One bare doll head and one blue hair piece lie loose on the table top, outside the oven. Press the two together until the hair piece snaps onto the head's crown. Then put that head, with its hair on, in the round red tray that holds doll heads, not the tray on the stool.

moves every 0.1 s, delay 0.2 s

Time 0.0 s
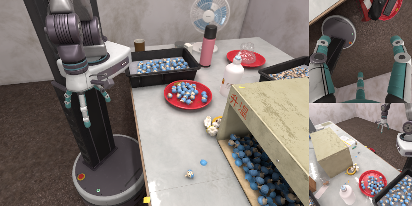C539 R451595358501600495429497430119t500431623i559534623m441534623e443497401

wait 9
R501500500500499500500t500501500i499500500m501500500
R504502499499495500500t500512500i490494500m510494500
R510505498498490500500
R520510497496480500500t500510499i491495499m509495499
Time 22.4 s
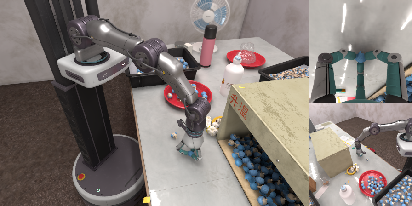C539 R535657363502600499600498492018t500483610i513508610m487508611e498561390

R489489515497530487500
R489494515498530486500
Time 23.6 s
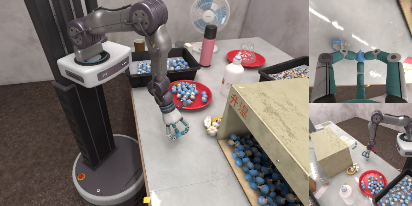C539 R524650380537590478513471405018t500483610i513508610m487507611e498541397

R490504514514529490500
R490503513512526491500
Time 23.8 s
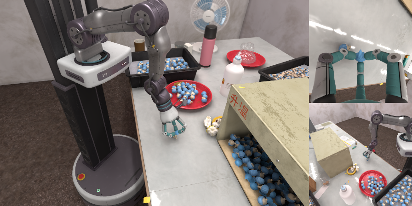C539 R523651383539589477491479403018t500483610i513508610m487507611e499542398

R492503511511522492500
R494502508508516495500
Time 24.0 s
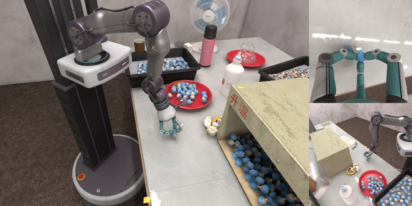C539 R521652386540589477470489405018t500483610i513508610m487507611e500543399

R496501505506511497500
R497500502
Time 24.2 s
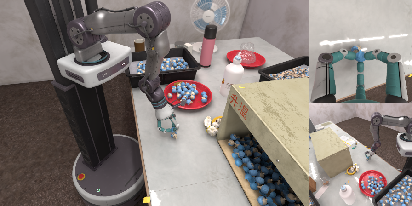C539 R519652388541588478456498410018t500483610i513508610m487507611e500544399

hold
hold
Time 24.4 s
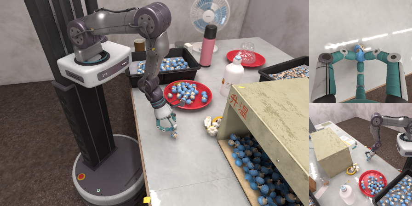C539 R519653389541588478450501413018t500483610i513508610m487507611e500544399

hold
R500501499499500498500
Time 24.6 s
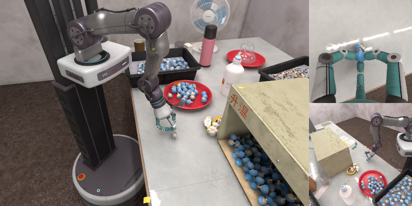C539 R519653389541589478450501413018t500483610i513508610m487507611e500544399

R500502499498500496500
R500504499498500495500
R500505499497500494500
